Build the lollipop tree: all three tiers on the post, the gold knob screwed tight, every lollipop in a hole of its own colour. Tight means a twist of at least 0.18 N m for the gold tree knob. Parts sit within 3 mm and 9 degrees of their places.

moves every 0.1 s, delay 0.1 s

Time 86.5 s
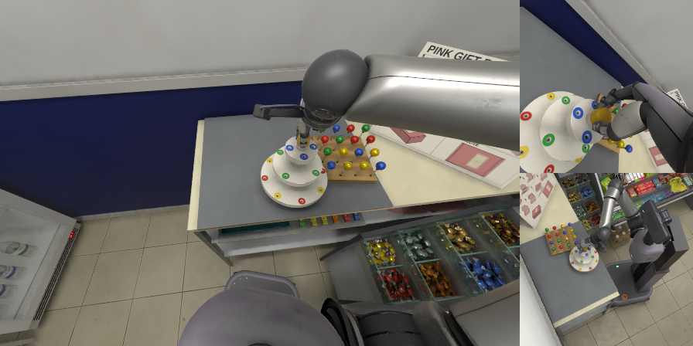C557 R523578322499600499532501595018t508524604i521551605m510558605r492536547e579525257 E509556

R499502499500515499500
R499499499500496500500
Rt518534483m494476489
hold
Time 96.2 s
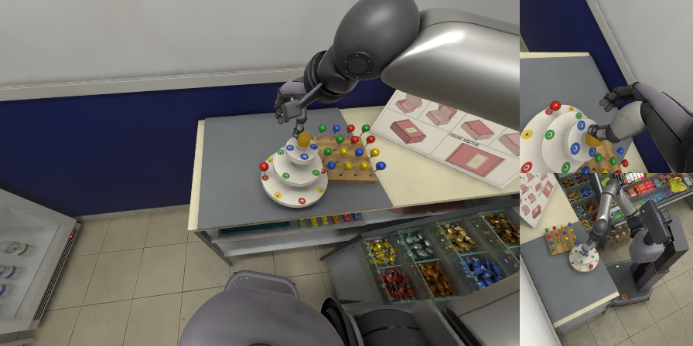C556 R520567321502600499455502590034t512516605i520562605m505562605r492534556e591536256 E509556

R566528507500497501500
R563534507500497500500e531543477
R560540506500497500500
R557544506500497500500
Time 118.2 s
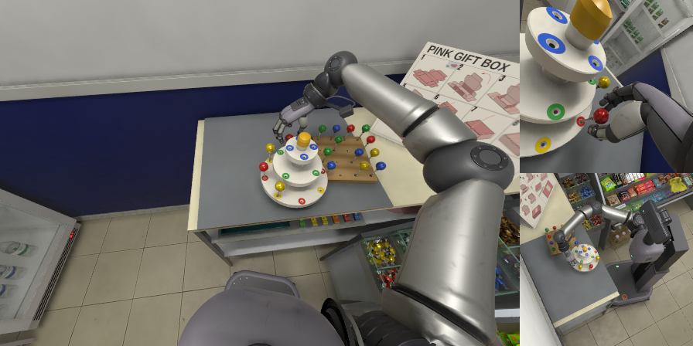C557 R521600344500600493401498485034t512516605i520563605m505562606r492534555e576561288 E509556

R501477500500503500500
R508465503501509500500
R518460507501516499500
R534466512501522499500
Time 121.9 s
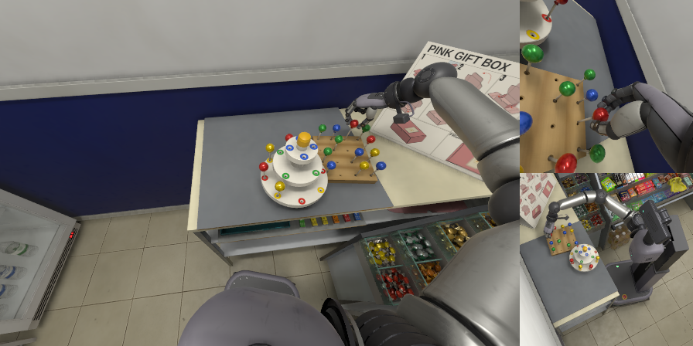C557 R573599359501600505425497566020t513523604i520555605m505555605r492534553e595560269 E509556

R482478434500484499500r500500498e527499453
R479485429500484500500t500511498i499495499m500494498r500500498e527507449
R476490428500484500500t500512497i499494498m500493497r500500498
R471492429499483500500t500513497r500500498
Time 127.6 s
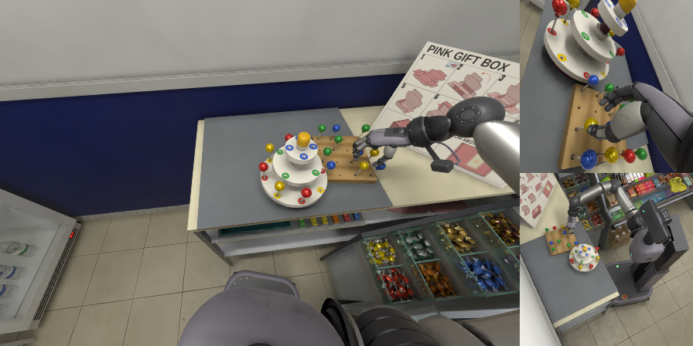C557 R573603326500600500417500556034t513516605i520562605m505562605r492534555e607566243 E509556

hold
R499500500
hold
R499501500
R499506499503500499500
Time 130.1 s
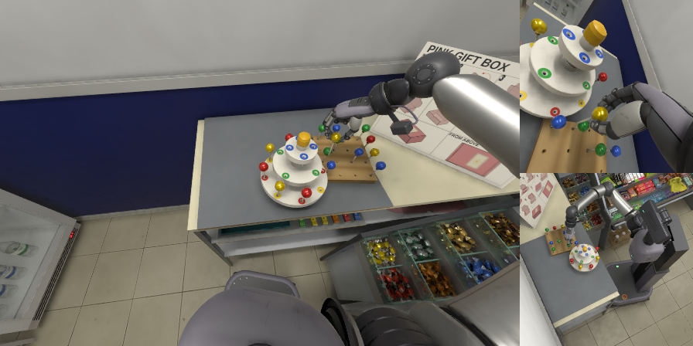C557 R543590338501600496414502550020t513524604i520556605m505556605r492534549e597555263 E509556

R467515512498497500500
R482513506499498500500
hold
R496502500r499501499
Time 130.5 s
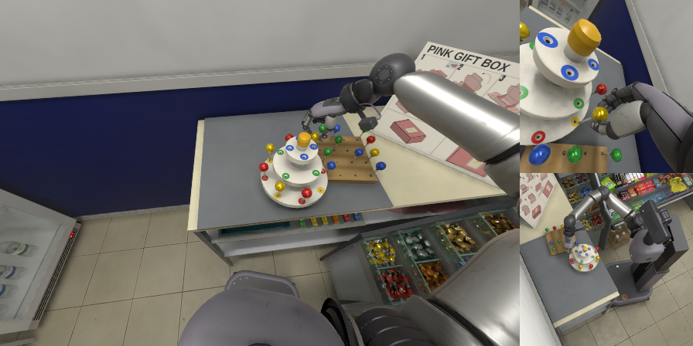C557 R537594340501600495412503548019t513524604i520556605m505555604r492535548e593555269 E509556

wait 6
R499499499
hold
hold
R501501499499500502500
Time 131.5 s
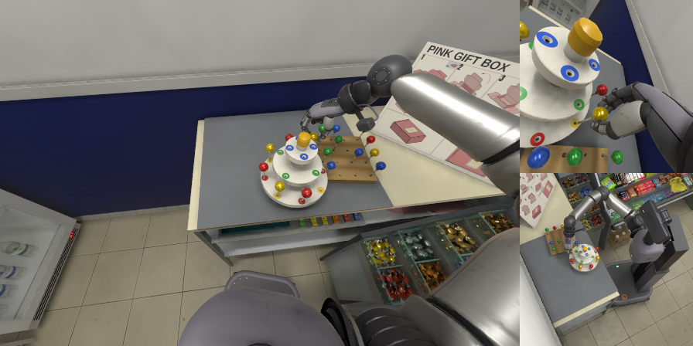C557 R537594340501600495412503548019t513524604i520556605m505555604r491536547e593555269 E509556

R502504499498500505500
R502507499
R501509500
R499510499t500512497r500501500
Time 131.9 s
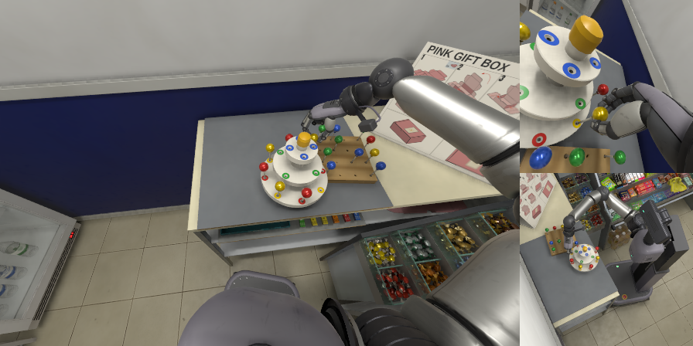C557 R537596340496600493412500548019t513524604i520556605m505555604r491536547e594557269 E509556

R499510499t500509498i500495499m500496499
R499509499t500503500i500498500m500499500r501500500
R499506499t501499500i500501500m500501500r500499500
R499504499t501498500i500502500m500502500
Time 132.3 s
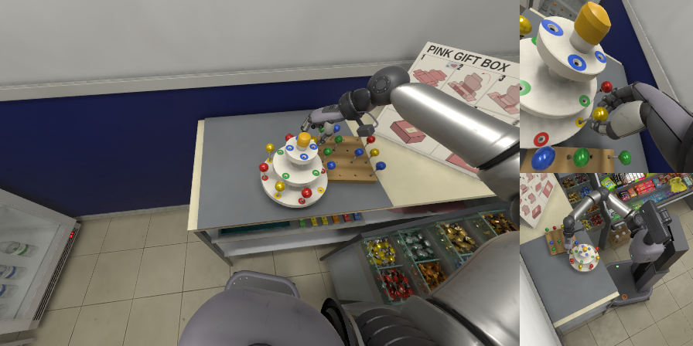C557 R537599340496600493412500548021t512523605i520556605m505556605r491536547e595558269 E509556

Rt501497500i500504500m500503500
Rt500496500i500504500m500504500
Rt500495500m500504500r500499504
Ri500502500r501498505
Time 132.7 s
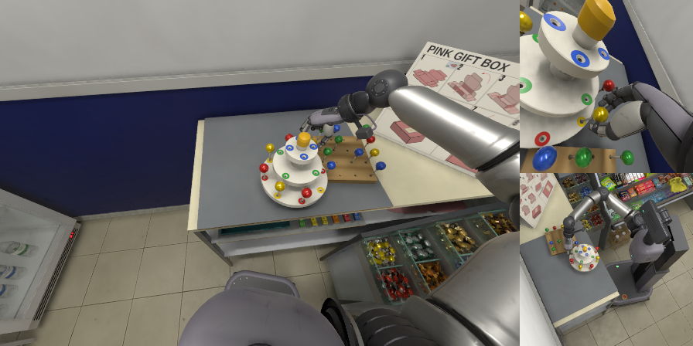C557 R537600340496600493412500548029t513519605i520561605m505560605r491535547e595559268 E509556

Rr501499506
R499493500500501500500m501501500r500500505
R499483500r500500503
R510473500500505499500r500500502
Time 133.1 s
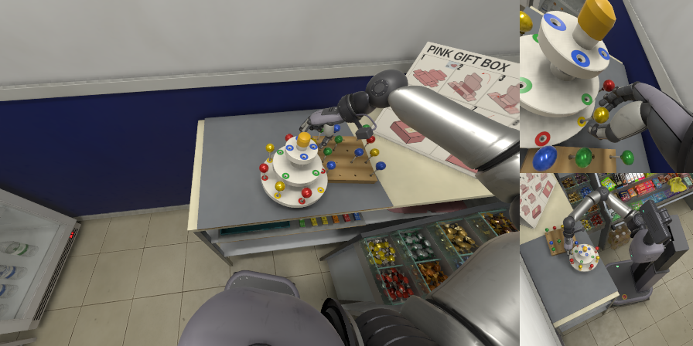C557 R537598340496600493413500549033t513517605i520562605m505562605r492534555e595558268 E509556

R528468499501511499500
R548474498502517498500
R561488497502521498500
R567503496502522498500e521512466
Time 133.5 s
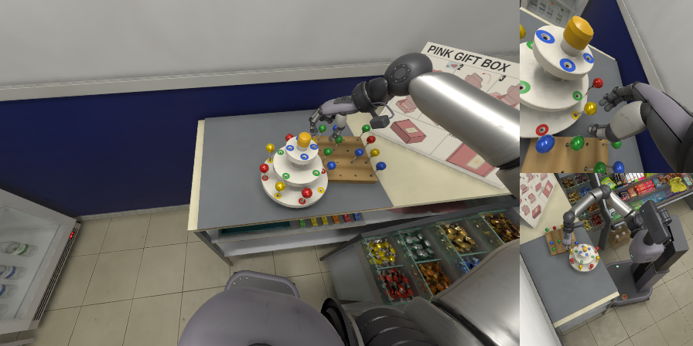C557 R547591340497600495419500559033t513517605i520562605m506562605r492534555e598556261 E509556

R569515496502522498500
R569522497502521497500
R567526497502521497500
R559526497502519497500
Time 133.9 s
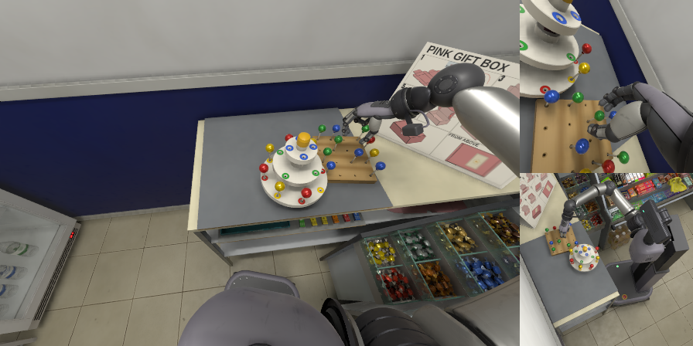C557 R569595339498600498436500577033t513516605i520562605m506562605r492534555e604561251 E509556

R547523497502516498500
R531518498501512498500
R516510499
R506504499
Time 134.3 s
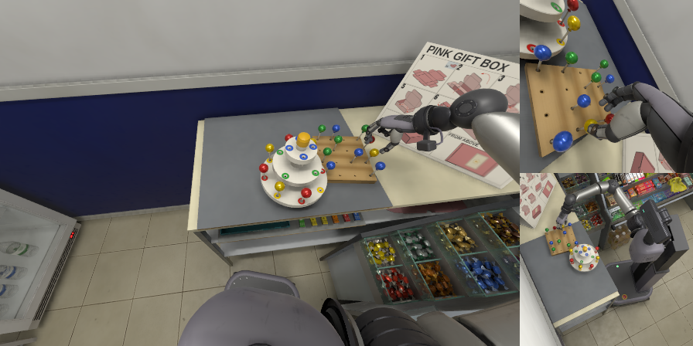C556 R584603338499600500450500587033t513516605i520562605m506562605r492534555e606564246 E509556

hold
hold
hold
R499507500504500498500
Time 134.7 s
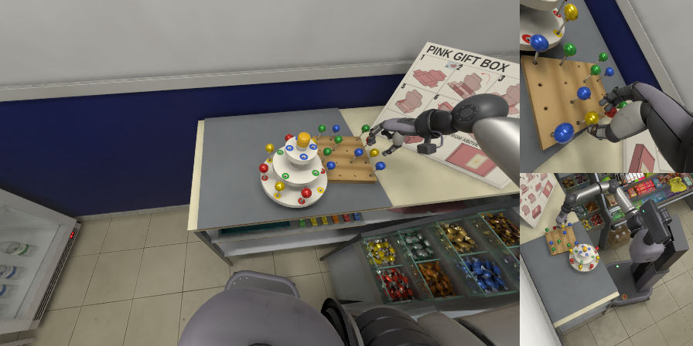C557 R586604338500600500451500587033t513516605i520562605m506562605r492534555e606564246 E509556

R499513500508500496500
R498516499
R498514499505500498500t500505500i500496500m500496500
R498510499t500506500i500495500
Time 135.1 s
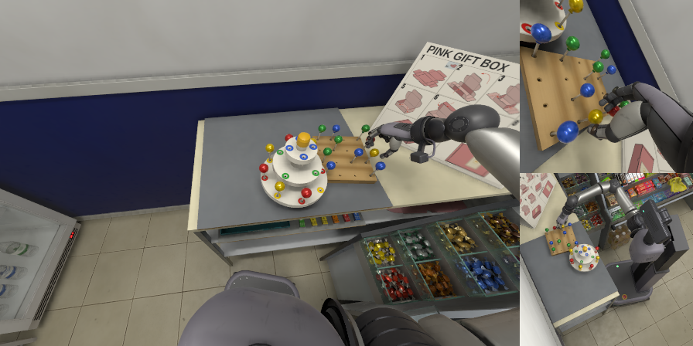C556 R586608338503600506452496587032t513517605i520561605m506561605r492534555e607566243 E509556

R499506500t500506500i500495500m500496500
R499503500t500505500i500495500m500496500
Rt500505500i500495500m500496500
Rt500500499i500499499m499500500
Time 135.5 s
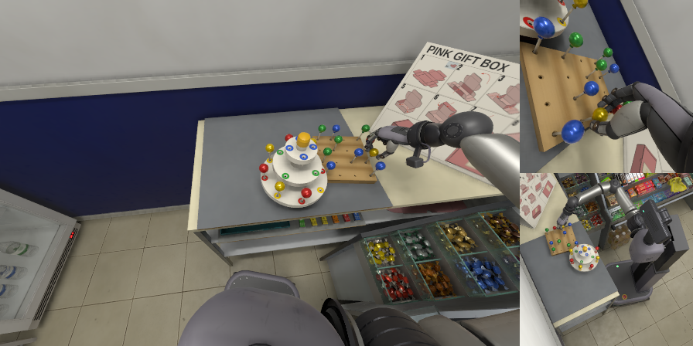C556 R586609338503600507452495587021t513522605i521555606m506557605r492534555e607567243 E509556

R499498500t500506498i499498499m500499499
R499489499t501511497i499496499m500497499r500500498
R497477498500501500500t501514496i499494498m500495498
R492467494500507500500i499493498m500494498r500500497
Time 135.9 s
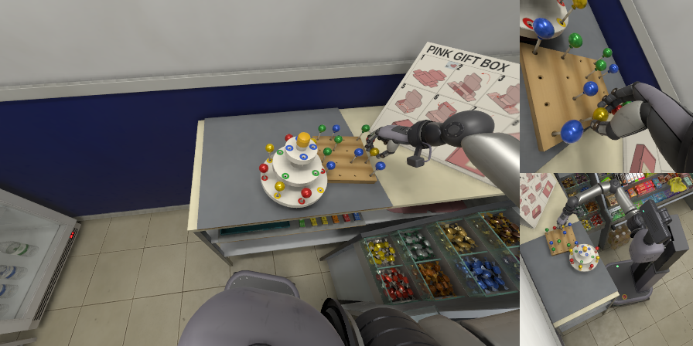C557 R586607338503600507452495587020t513524604i520556605m505557605r492534554e607566242 E509556

R486461490499514501500t501511497
R478463484498520502500r500500498
R470467480498524503500r500500498
R463473476498526503500e500497493
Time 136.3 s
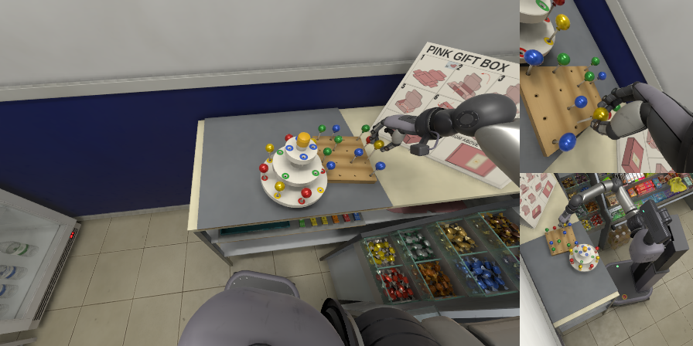C556 R578594333502600504472496596019t513524604i520556605m505557605r492534551e607564240 E509556

R459476474498526503500r500500498
R457479472498526502500
R455481471498526503500r500500498
R454484471498526503500
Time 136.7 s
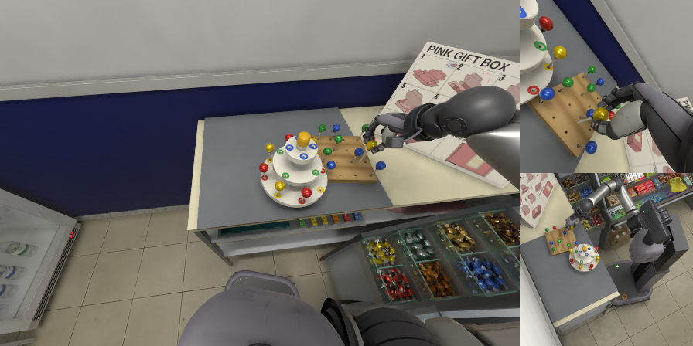C556 R565587324501600502500498600019t513524604i520556605m505557605r492534549e606561239 E509556

R454487470498527503500
R454492471498527503500r500501499
R455498471499526502500
R460509474499526502500
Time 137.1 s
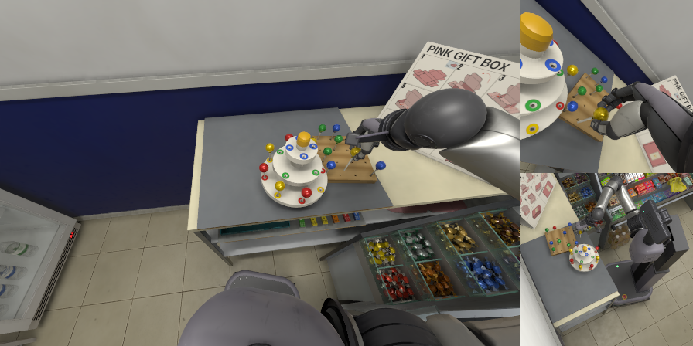C556 R550585315498600500529500596019t513524604i520556605m505557605r492535548e603553244 E509556

R465519477499525503500
R476525484498522503500r500501499
R485524490499517502500e491493519
R493517495499511501500
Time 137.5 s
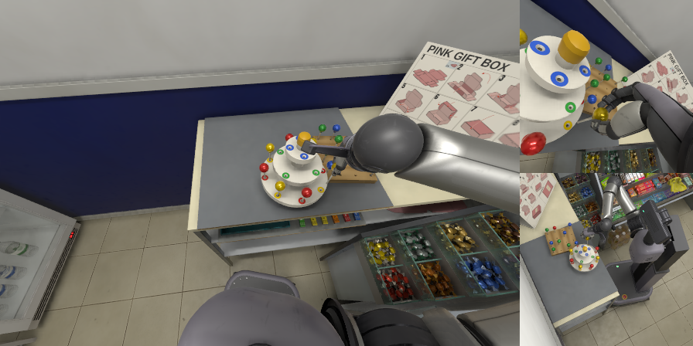C556 R543593309496600500551503586019t513524604i520556605m505557605r492536547e599546251 E509556

hold
hold
hold
hold
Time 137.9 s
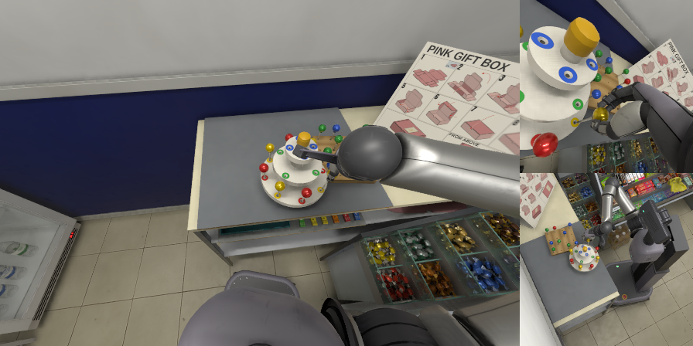C556 R542594309495600499553503585019t513524604i520556605m505557605r492536547e598546252 E509556

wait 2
R498502500
R498505500501500500500
R498508500
R498509500
R498510500
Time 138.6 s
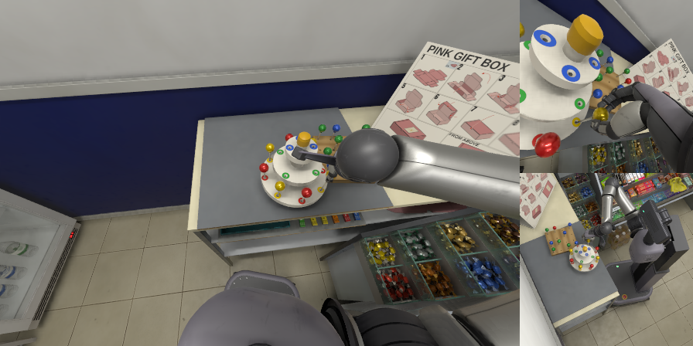C556 R542596309495600500553502585019t513524604i520556605m505557605r492536547e598547253 E509556

R498510499t501508498i499495499m500495499
R499509500t500503500i500498500m500498500
R499506500t500499500i500501500m500501500
R499504500t500498500i500502500m500502500
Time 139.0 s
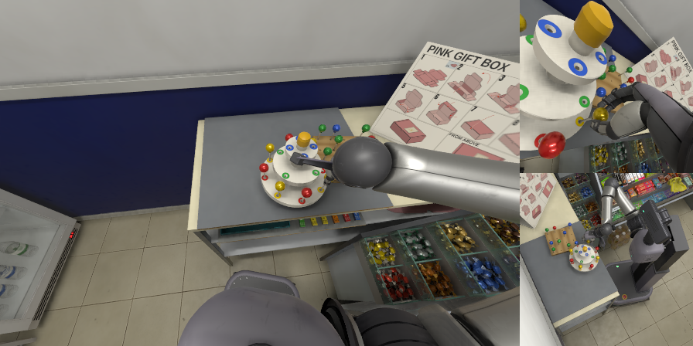C556 R542599309495600500553502585021t513523605i520556605m506557605r492536547e598548254 E509556

Rt500497500i500504500m500504500
Rt500496500i500504500m500504500
Rt500495500i500504500r500499504
Rr500498505
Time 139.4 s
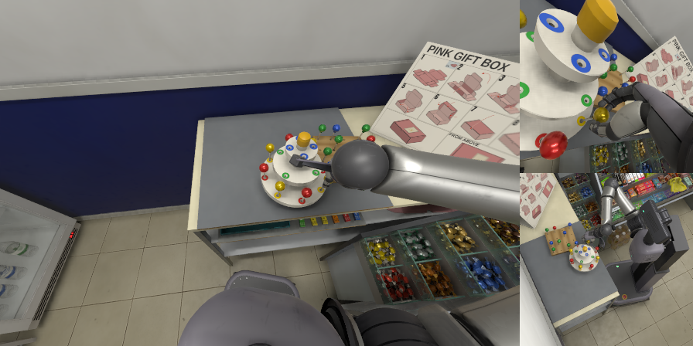C556 R542600309495600500553502585029t513520605i520560605m506561605r492536547e598548254 E509556

Rr500498506
R499494500r500499505
R499485500t500499500
R506476505
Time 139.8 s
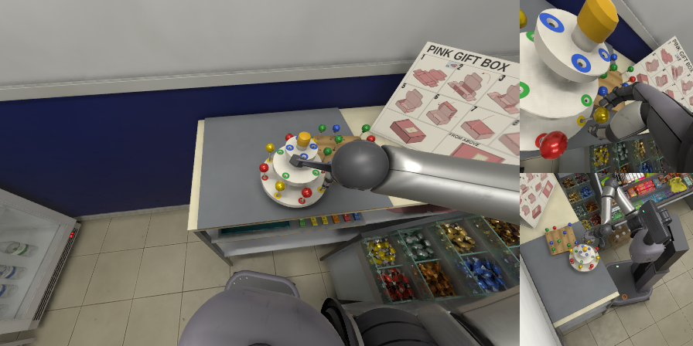C557 R542599309495600500553502585033t513517605i520562605m506562605r492533554e598547254 E509556

R516469515500501500500
R528470527500502499500
R538478537
R544489542500502498500
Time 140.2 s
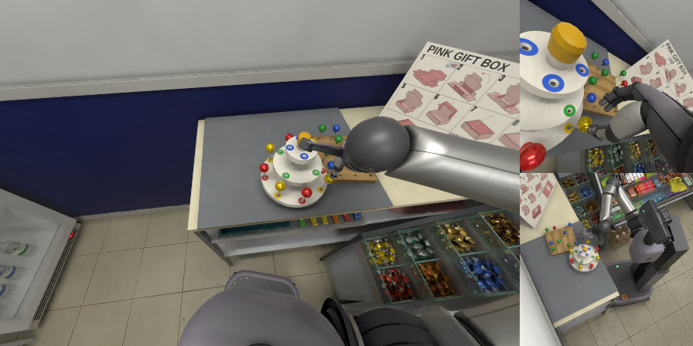C556 R547590315495600500554502584033t513516605i520562605m506562605r492534555e599547251 E509556

R547499545500502498500e505512502
R548505545500502498500e504513506
R548510546500502498500
R547513545500503498500
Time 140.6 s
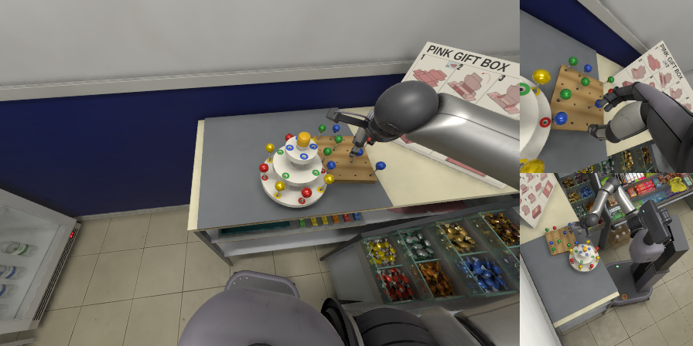C556 R563590329497600500556502583033t513516605i520562605m506562605r492534555e600551252 E509556

R547516545
R545519544501502498500
R544523542501502498500
R537525535501502498500
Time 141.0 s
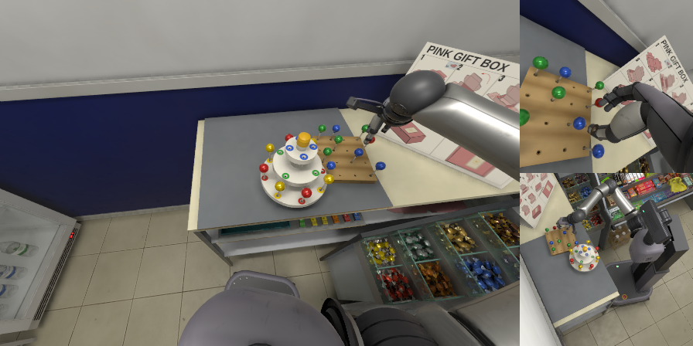C557 R578595343498600500558501581033t513516605i520562605m506562605r492534555e599553257 E509556

R527525526
R515520516e498510511
R507512507501501499500
hold
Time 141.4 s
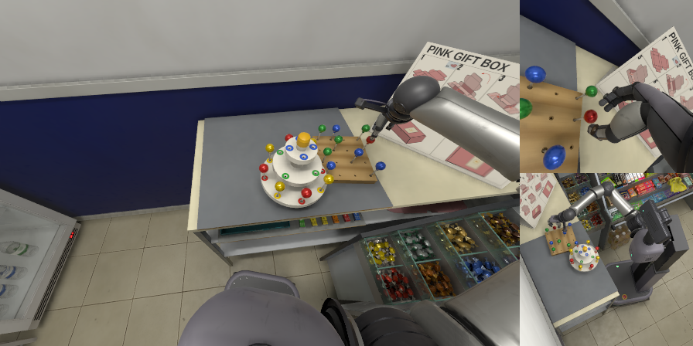C557 R587603351499600500559501581033t513516605i520562605m506562605r492534555e598555261 E509556

hold
hold
R499506500502500503500
R499512499503500506500
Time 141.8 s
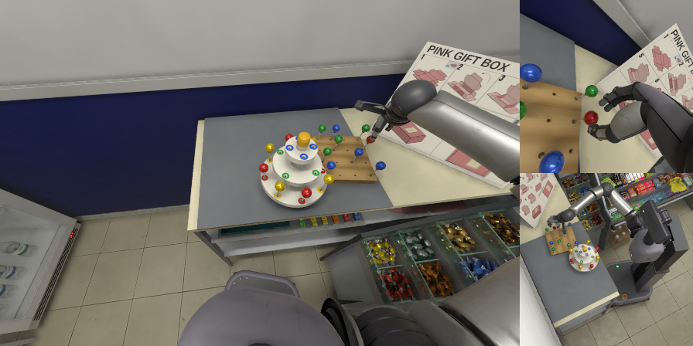C557 R587604352499600501560500580033t513516605i520562605m506562605r492534555e599556261 E509556

R499515499503500506500
R499514499t500505500i500496500m500496500
R499510499i500495500m500495500
R499506500t500505500i500495500m500495500
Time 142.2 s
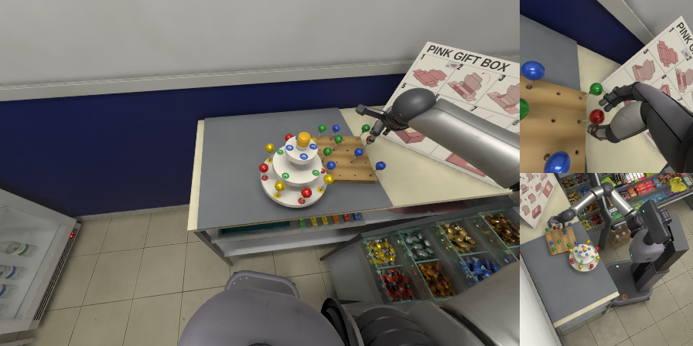C557 R587608352494600503560501580029t513519605i520560605m506560605r492534555e600558259 E509556

Rt500505500i500495500m500495500
Rt500504500i500495500m500495500
R499500499t500499500i500495500m499500500
R499498499t500503499i499499499m500499499
